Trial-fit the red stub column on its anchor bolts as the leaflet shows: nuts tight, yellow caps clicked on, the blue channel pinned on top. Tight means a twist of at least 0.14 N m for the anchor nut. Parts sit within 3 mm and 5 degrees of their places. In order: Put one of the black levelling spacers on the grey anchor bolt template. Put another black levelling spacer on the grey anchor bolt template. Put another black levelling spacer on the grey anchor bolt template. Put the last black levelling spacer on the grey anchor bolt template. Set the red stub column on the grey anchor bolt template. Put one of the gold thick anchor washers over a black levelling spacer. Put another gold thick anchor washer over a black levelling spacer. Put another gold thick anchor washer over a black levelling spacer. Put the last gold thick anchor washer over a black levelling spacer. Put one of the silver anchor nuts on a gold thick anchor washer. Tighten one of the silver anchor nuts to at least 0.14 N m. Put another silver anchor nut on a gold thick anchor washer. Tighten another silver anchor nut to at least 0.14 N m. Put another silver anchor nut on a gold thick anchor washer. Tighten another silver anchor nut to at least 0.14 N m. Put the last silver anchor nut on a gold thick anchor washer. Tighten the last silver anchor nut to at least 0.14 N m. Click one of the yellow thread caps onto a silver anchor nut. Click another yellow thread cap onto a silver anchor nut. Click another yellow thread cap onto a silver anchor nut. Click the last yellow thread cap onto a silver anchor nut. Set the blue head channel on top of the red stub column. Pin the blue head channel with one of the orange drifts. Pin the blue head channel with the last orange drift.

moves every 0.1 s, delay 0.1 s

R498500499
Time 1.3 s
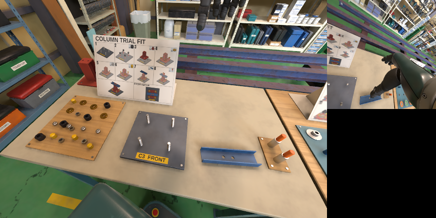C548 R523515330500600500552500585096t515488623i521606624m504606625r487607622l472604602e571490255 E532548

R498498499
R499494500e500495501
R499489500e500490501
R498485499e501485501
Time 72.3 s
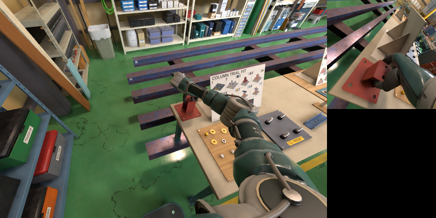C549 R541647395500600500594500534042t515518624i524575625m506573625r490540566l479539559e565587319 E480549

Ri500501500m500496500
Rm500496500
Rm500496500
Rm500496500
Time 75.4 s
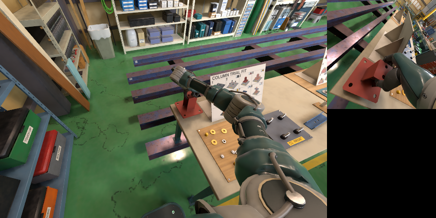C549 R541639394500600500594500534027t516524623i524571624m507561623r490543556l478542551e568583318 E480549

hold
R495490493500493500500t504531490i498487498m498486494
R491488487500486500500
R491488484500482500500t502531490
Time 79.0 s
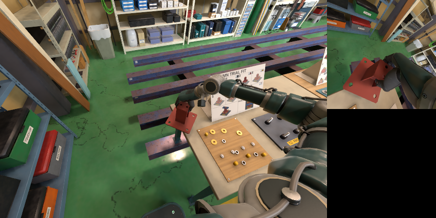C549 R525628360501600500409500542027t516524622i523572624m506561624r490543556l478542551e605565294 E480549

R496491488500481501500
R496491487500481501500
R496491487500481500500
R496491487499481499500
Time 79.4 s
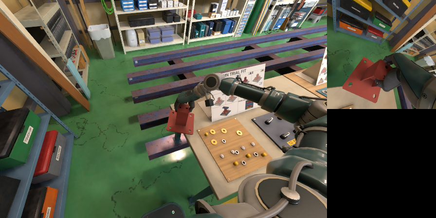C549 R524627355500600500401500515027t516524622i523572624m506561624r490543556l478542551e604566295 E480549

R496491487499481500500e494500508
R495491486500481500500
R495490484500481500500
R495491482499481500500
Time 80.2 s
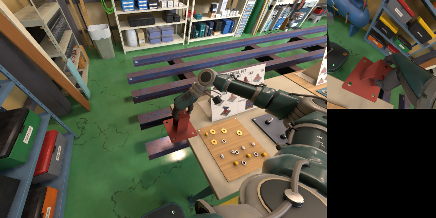C549 R521624345500600499406500466027t516524622i523572624m506561624r490543556l478542551e601568299 E480549

hold
R499494499500500500500
R499494498
B496498500
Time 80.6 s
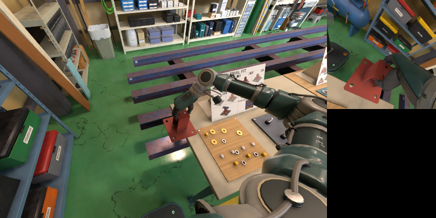C549 R521624345500600499406500466027t515524622i523572624m506561624r490543556l478542551e600568299 E480549

B487494500
R501493497500500500500 B474488500
R502493496 B461483500
B451479500
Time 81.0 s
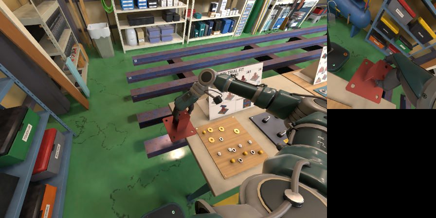C550 R522624344500600499406500466027t515524622i523572624m506561623r490543556l478542551e601567299 E480549

B446476500
Rt504530490 B446476500
B450478500
B457481500
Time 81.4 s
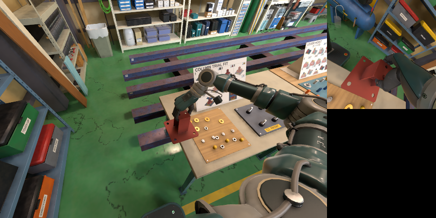C549 R522624345500600499406500466027t516524622i523572624m506561624r490543556l478542551e598567302 E480549

B468485500
B481491500
hold
B501498501
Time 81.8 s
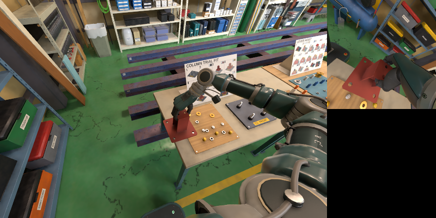C549 R521624346500600499406500466027t517524622i523572624m506561624r490543556l478542551e598568302 E480549

B502495501
B500490500
B499485499
B499481499
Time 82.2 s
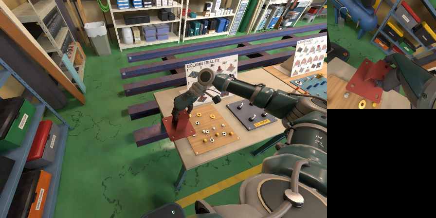C549 R522624345500600499406500466027t516524622i523572624m506561623r490543556l478542551e600568299 E480549

B499477499
B499474499
B500471500
Rt501530491i499486497 B500468500
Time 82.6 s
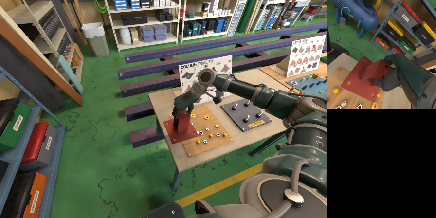C549 R522624345500600499406500466027t517524622i523572624m506561624r490543556l478542551e599568299 E480549

B500465499
B500462499
B500460499
B499458499
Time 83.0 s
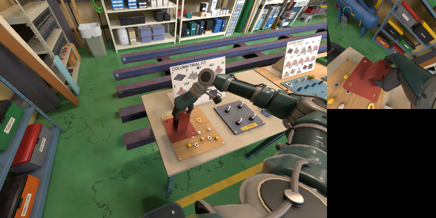C549 R522624345500600499406500466027t516524623i523571624m506561623r490543556l478542551e598568299 E480549

B499456499
B500453499
B500452499
B500451499
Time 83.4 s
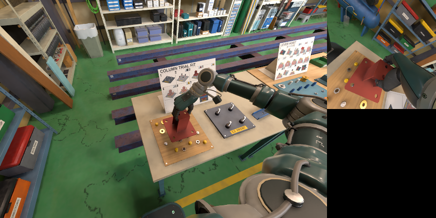C549 R522624345500600499406500466027t515524623i523571624m506561623r490543556l478542551e598568299 E480549

B500450499
B500450499
B499450499
B499450499
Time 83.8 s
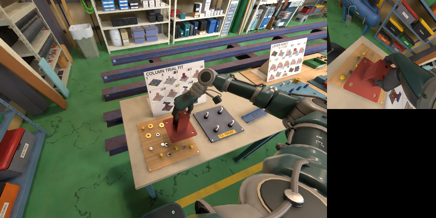C549 R521624345500600499406500466027t515524623i523571624m506561623r490543556l478542551e598568299 E480549

B500450499
B500450498
B500451498
B500453499
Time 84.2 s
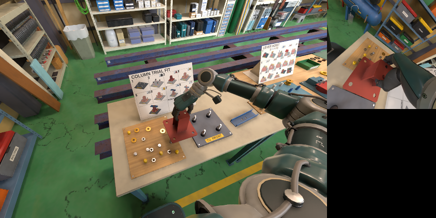C549 R521624345500600499406500466027t516524623i523571624m506561623r490543556l478542551e598568299 E480549

B500455500
B499457499
B499459499
B500461499
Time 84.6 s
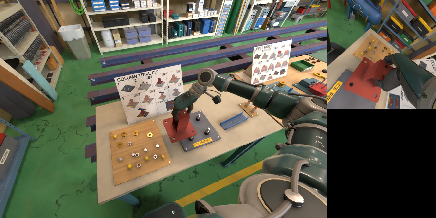C549 R521624345500600499406500466027t515524623i523571624m506561623r490543556l478542551e598568299 E480549

B500464499
B500467499
B500470499
B500473500
